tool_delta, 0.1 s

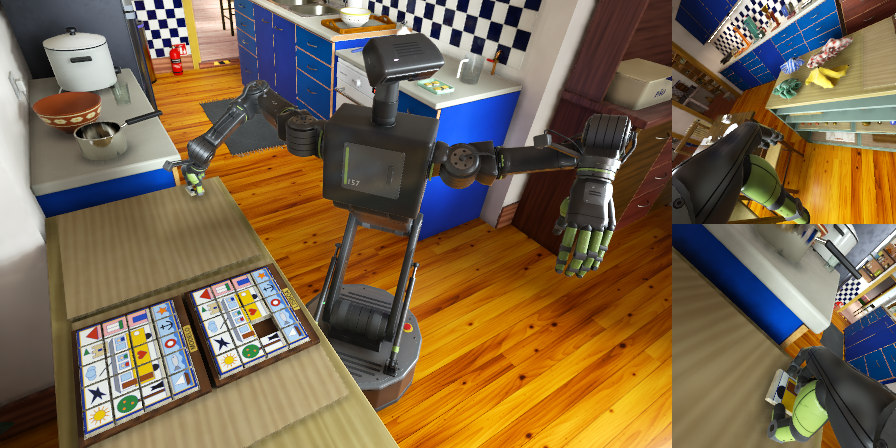R -453 797 1153, 0 100 0, -62 0 78, 26, tips 17 18 107, 16 76 108, 6 44 65, -10 41 58, -21 41 53. L 453 502 577, 0 100 0, 32 0 95, 96, tips 15 12 123, 21 -106 124, 4 -106 125, -13 -107 122, -28 -104 102. Base. Camera 813, 3 62 78, 100 -4 0

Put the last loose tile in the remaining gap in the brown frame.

R509489480500500493486t501512497i502488496m500501497r499501499l500501498 L500500500500500500500 B500500500
